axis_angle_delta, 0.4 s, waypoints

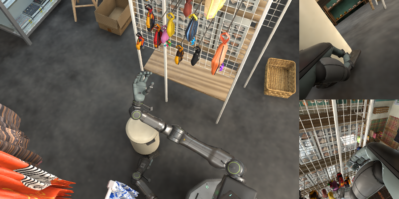R 744 -456 900, -42 -35 84, 64 -77 0, 56, tips 18 19 148, 25 93 149, 5 93 149, -15 93 145, -33 96 130. L 665 -156 49, 0 -30 -95, -12 95 -30, 0, tips 39 -93 113, 33 -126 148, 6 -48 76, -11 -45 70, -26 -45 65. Camera 299 206 2194, 27 -37 -89, -88 -47 -7

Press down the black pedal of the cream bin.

right position: -1.0 2.0 14.5; rotation: 0.74 -0.45 0.50 32.2; gripper: 5.6; thumb: 0.0 0.0 0.0; index: 0.0 0.0 0.0; middle: 0.0 0.0 0.0; ring: 0.0 0.0 0.0; little: 0.1 0.0 0.0
left position: 0.0 0.0 0.0; thumb: 0.0 0.0 0.0; index: 0.1 -0.5 -0.3; middle: 0.0 0.0 0.0; ring: 0.0 0.0 0.0; little: 0.0 0.0 0.1
